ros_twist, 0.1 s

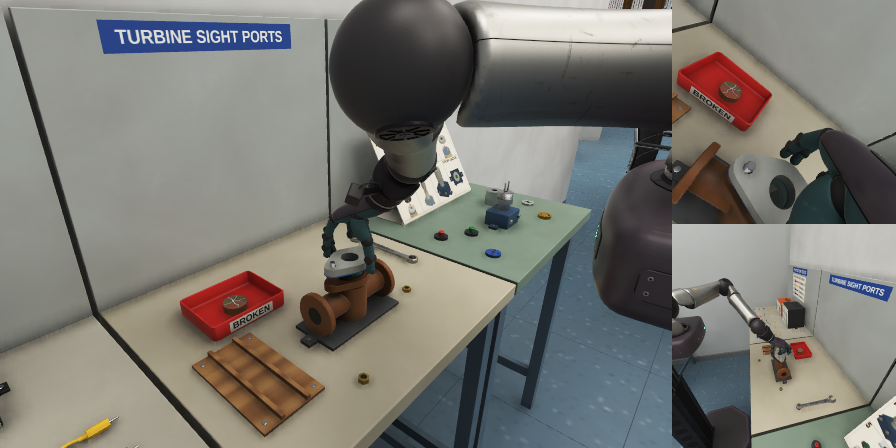R 540 -5 133, 0 0 -100, 100 -7 0, 86, tips 15 -4 124, 24 97 126, 7 97 125, -10 42 59, -22 40 53. Base. Camera 121 543 505, 58 -71 -40, -78 -63 -1

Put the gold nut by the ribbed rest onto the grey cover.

twist: {linear: {x: 0.004, y: 0.001, z: 0.005}, angular: {x: 0.00, y: 0.00, z: 0.00}}
gripper: {position: 0.085}
thumb: {thumb_x: 0.000, thumb_y: 0.000, thumb_z: 0.000}
index: {index_x: 0.000, index_y: 0.000, index_z: 0.000}
middle: {middle_x: 0.000, middle_y: 0.000, middle_z: 0.000}
ring: {ring_x: 0.000, ring_y: -0.007, ring_z: 0.028}
little: {little_x: 0.004, little_y: -0.002, little_z: 0.019}
cmd_vel: {linear: {x: 0.000, y: 0.000}, angular: {z: 0.00}}
